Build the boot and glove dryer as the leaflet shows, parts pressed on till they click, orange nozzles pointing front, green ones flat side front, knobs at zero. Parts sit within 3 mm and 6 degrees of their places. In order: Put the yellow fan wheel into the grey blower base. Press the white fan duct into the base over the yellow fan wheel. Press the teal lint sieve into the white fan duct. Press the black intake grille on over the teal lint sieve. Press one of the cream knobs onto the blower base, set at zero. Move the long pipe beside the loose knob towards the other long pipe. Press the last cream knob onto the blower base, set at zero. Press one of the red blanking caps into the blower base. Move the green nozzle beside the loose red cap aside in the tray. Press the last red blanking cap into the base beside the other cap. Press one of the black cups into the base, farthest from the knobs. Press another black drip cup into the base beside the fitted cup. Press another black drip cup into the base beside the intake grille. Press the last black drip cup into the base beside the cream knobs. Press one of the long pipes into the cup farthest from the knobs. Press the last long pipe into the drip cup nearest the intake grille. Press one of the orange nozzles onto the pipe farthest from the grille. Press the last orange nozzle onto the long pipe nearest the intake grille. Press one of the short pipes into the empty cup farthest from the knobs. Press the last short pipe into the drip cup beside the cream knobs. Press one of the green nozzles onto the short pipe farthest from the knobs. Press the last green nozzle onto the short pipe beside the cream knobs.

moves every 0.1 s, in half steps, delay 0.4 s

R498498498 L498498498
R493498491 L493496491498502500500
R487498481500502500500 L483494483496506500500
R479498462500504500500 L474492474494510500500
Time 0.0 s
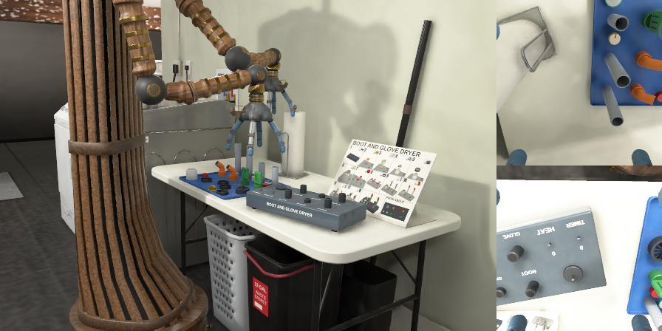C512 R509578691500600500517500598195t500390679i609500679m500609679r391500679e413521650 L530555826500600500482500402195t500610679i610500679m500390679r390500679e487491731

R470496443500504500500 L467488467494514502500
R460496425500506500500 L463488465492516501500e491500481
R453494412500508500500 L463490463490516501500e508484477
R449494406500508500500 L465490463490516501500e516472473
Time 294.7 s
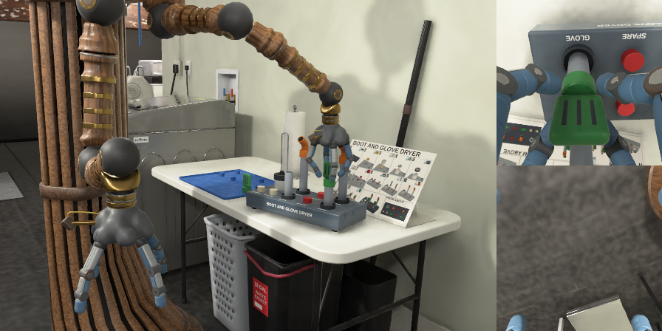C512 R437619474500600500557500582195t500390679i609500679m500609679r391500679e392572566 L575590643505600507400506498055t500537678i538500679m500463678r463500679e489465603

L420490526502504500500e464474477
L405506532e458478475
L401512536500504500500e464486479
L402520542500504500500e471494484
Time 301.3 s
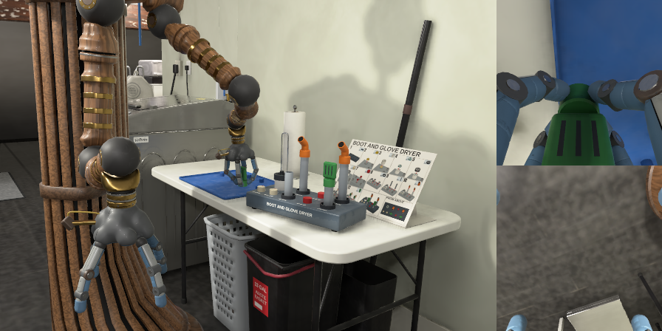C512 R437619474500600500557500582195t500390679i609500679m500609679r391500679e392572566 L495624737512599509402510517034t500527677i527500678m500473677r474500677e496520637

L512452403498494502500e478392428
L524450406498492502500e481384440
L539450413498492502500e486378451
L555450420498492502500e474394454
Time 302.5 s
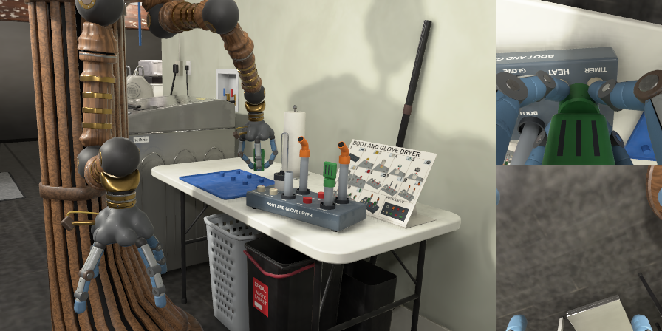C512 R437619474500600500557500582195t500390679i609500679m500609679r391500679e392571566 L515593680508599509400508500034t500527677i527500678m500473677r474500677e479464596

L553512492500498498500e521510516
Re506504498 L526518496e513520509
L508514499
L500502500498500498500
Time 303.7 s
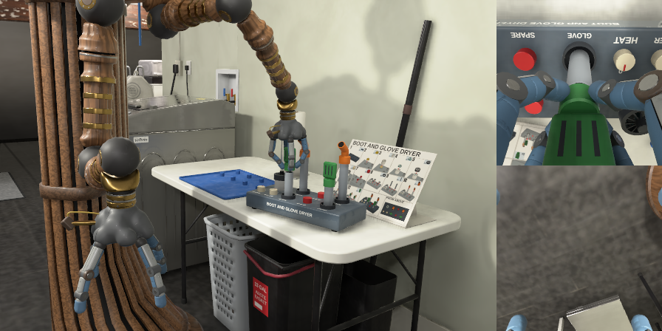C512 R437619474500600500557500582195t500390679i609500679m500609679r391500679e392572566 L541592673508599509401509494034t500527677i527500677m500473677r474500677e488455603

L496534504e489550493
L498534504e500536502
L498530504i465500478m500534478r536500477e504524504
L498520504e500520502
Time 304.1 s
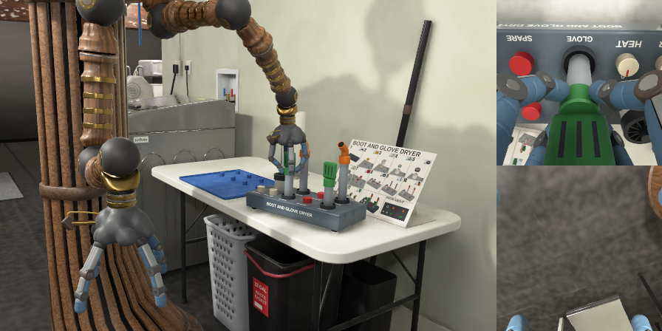C512 R437619474500600500557500582195t500390679i609500679m500609679r391500679e392572566 L541597673508599509401508494034t500527677i527500677m500473677r474500677e488460602

L500512504e498514500
L498504504e502502502
L498502504
hold
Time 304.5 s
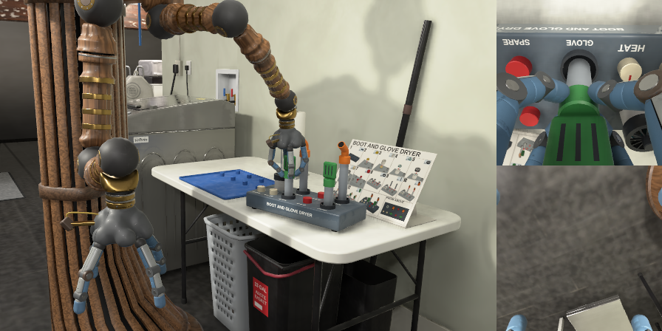C512 R436619474500600500557500582195t500390679i609500679m500609679r391500679e392572566 L541600672508599509401509494033t500526676i527499677m500473677r473500677e486466601

hold
Lt500482491i473500485m500527485r528500484
Lt500494497i490500496m500510496r510500496
Lt500501500i501500500m500499500r499500500
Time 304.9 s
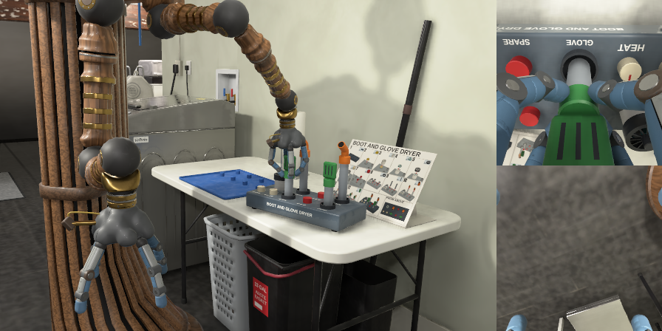C512 R437619474500600500557500582195t500390679i609500679m500609679r391500679e392572566 L541599672508599508401508494034t500526677i527500677m500473677r474500677e486466601

hold
Lt500501500i501500500m500499500r499500500
Lt500502500i502500500m500499500r499500500
Lt500506500i505500500m500495500r494500500
Lt500508501i507500501m500493501r492500501
Lt500506501
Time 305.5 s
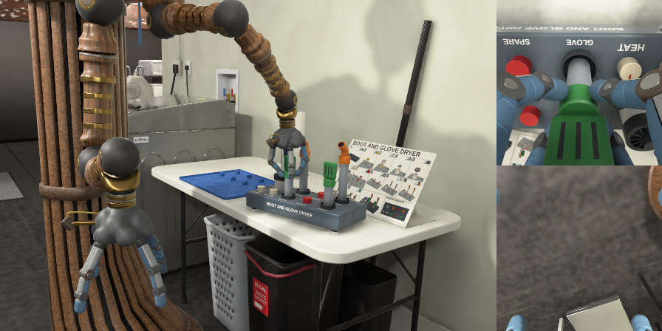C512 R437619474500600500557500582195t500390679i609500679m500609679r391500679e392572566 L541599672508599508401509494038t500528677i529500678m500471677r471500678e486466601

Lt500503501
hold
hold
L498486504
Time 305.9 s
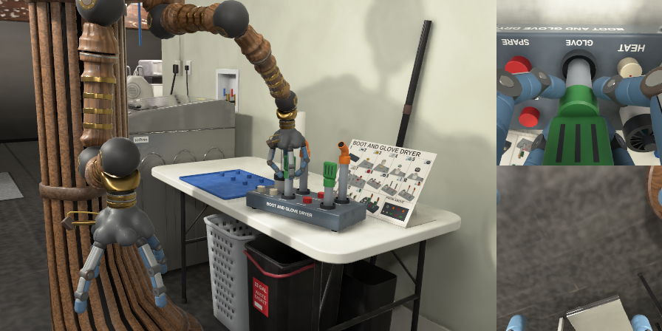C512 R437619474500600500557500582195t500390679i609500679m500609679r391500679e392572566 L541600673508599509401509494048t500534677i533500678m500467678r467500678e486466601

L498468504
L498444502
L498426500e491444493
L500410502e490430495
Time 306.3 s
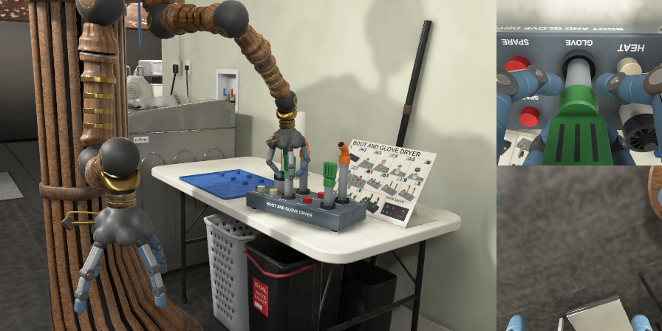C512 R437619474500600500557500582195t500390679i609500679m500609679r391500679e392572566 L541600673508599509401509494054t500537678i536500679m500464678r463500679e486466601

L498406502t500503500i504500500m500496500r496500500e488430497
L498420498500498502500t500509500i510500500m500491500r491500500e486442497
L498444494t500514500i514500500m500486500r486500500e486460497
L499462488500500502500t500517500i517500500m500483500r483500500
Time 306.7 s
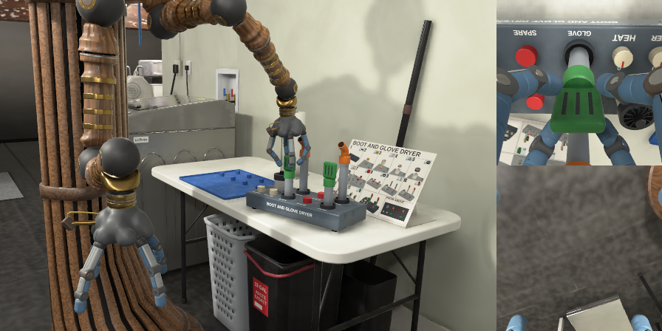C512 R437619474500600500557500582195t500390679i609500679m500609679r391500679e392572566 L541586673508599509401509494054t500537678i536500679m500463678r463500679e484458600

L497472482498500502500t500517500i518500500m500482500r482500500
L496476480498500504500t500517500i518500500m500482500r482500500
L496476478t500513500i514500500m500486500r486500500
L496476478498500502500
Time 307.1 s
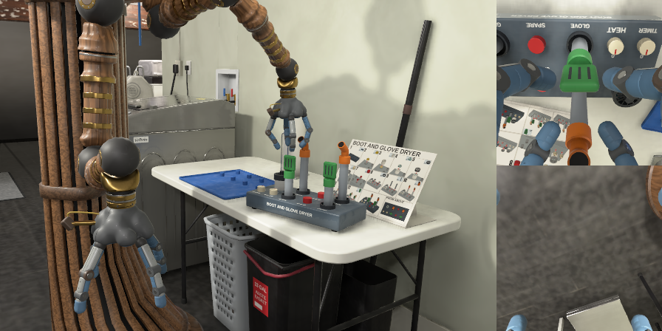C512 R437619474500600500557500582195t500390679i609500679m500609679r391500679e392572566 L541570671508599508401508493076t500549678i547500679m500453679r453500679e481444599

L496478478496502502500
L496478478496502502500
L496476478498500504500e488478499
L496476478498500504500
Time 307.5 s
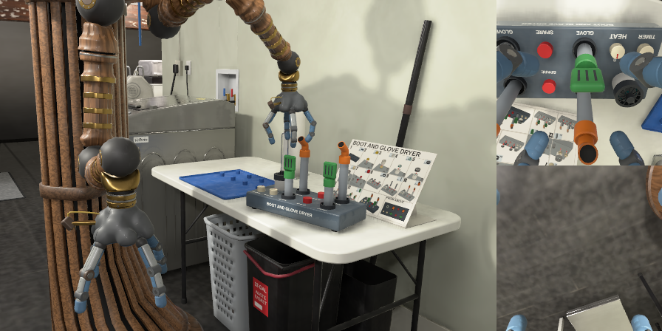C512 R437619474500600500557500582195t500390679i609500679m500609679r391500679e392571566 L540565666506600507400506493116t500568679i567500679m500433679r433500679e477439597

L498476478
L498476478498500502500
L496476478496500502500
L494476477496500502500
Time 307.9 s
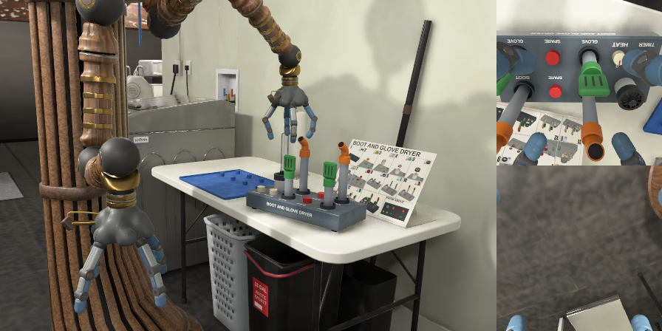C512 R437619474500600500557500582195t500390679i609500679m500609679r391500679e392572566 L540560661504600505400504494119t500570679i569500679m500431679r431500679e474435596

L496476478498500504500
L496478478498500504500e483500491
L496478480e477516484
L495480482498500502500e481512486
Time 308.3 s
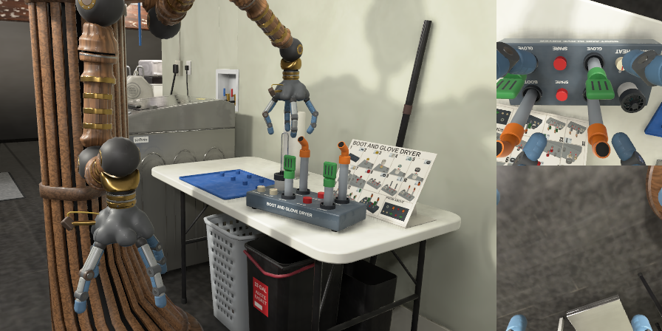C512 R437619474500600500557500582195t500390679i609500679m500609679r391500679e392572566 L539555655503600503400503494119t500570679i569500679m500431679r431500679e470431596

L495482484496502502500e490500495
L499486490e496494500
L498492494
L498496498
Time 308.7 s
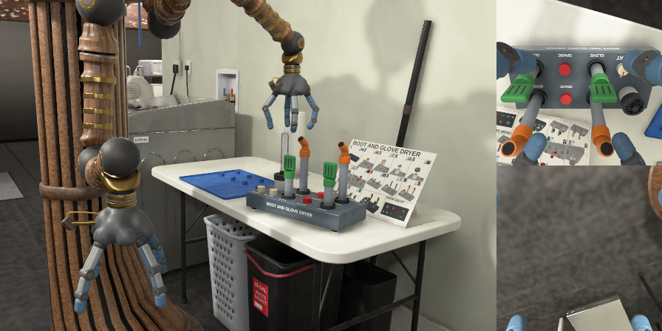C512 R437619474500600500557500582195t500390679i609500679m500609679r391500679e392572566 L539550650501600502400501494120t500570679i569500679m500431679r431500679e466430593

hold
hold
hold
hold
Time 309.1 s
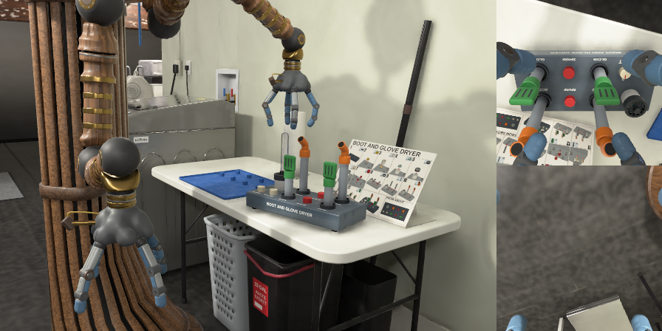C512 R437619474500600500557500582195t500390679i609500679m500609679r391500679e392572566 L538547647500600500400500495120t500570679i569500679m500431679r431500679e463429593

hold
hold
hold
hold
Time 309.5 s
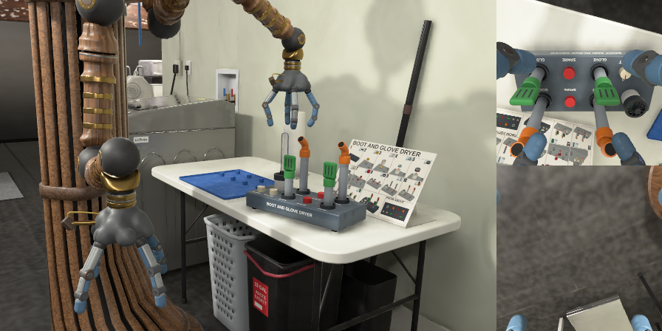C512 R437619474500600500557500582195t500390679i609500679m500609679r391500679e392572566 L538547647500600500400500495120t500570679i569500679m500431679r431500679e463429593

hold
hold
hold
hold
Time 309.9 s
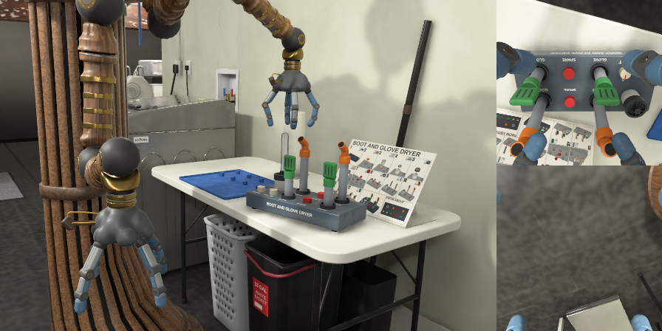C512 R437619474500600500557500582195t500390679i609500679m500609679r391500679e392572566 L538548647500600500400500495120t500570679i569500679m500431679r431500679e463429593

done
